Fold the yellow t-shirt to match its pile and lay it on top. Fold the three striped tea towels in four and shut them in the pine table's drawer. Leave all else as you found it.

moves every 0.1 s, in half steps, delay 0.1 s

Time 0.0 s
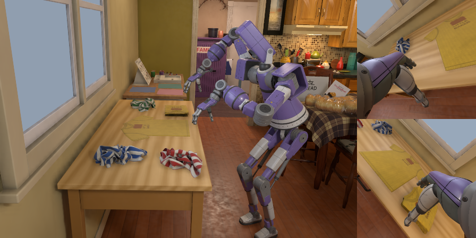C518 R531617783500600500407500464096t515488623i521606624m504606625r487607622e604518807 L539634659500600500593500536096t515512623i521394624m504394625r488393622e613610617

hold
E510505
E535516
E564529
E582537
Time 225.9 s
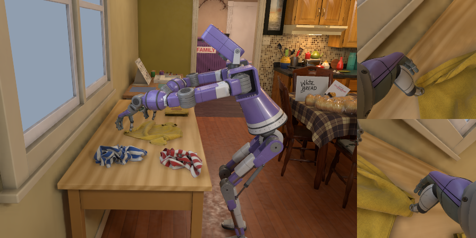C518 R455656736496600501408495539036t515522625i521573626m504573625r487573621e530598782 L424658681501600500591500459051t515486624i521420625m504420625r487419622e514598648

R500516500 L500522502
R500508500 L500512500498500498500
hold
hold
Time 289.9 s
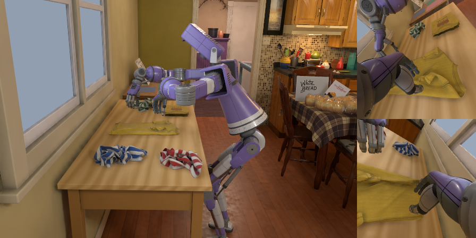C518 R432631723501600500463500407041t515519624i521575625m504575625r487575622e505587774 L477631685499600500547501412034t515478624i521428625m504428625r487428622e511581592

R497500478501496502500 L501500485500496500500 B500500490
R497500484500496500500 L501500489500496500500 B500500492
R498500488 L501500491 B500500493
R498500488 L501502491500498500500 B500499494
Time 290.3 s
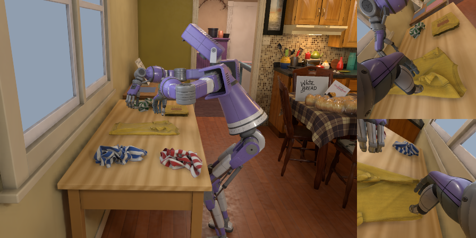C518 R432631723500600500463500407041t515519624i521575625m504575625r487575622e506587772 L477631685499600500547501412034t515478624i521428625m504428625r487428622e511580592

R499500492500498500500 L502500493499498498500 B500500495
R500500494
L499500498 B500500499
hold
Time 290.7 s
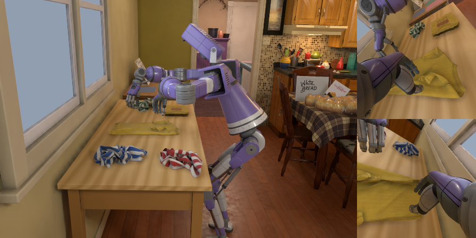C518 R432631723500600500463500407041t515519624i521575625m504575625r487575622e506587772 L477631685500600500547500412034t515478624i521428625m504428625r487428622e511580592

hold
R500500500
hold
hold
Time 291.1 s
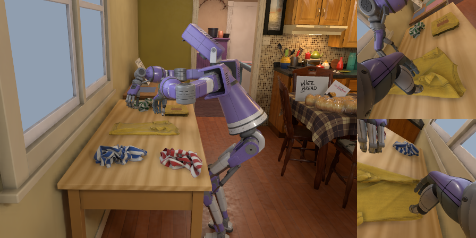C518 R432631723500600500463500407041t515519624i521575625m504575625r487575622e506587771 L477631685500600500547500412034t515478624i521428625m504428625r487428622e511580592

hold
R508500504i500501500 L491500486
R517500506 L480500469503500501500
R531500510502498499500 L466500448503500503500
